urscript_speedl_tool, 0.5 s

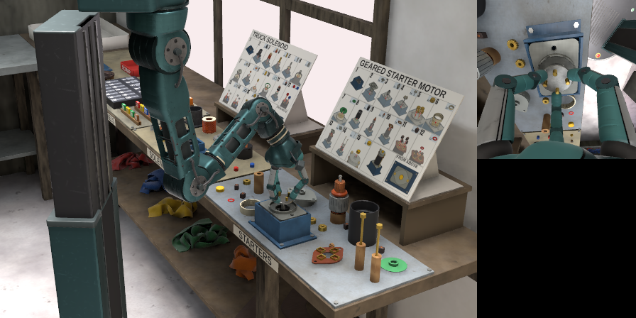R 117 839 1683, 1 100 0, -99 1 12, 37, tips 0 -25 151, 24 14 152, -25 14 152. Base. Camera 951, 0 40 92, 100 0 0

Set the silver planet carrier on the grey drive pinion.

speedl(in_tool([-0.001, 0.000, 0.044, 0.00, 0.00, 0.00]), a=5)
rq_move(216)
set_thumb([0.000, 0.000, 0.000])
set_index([0.000, 0.000, 0.000])
set_middle([0.000, 0.000, 0.000])
set_base([0.000, 0.000, 0.000])
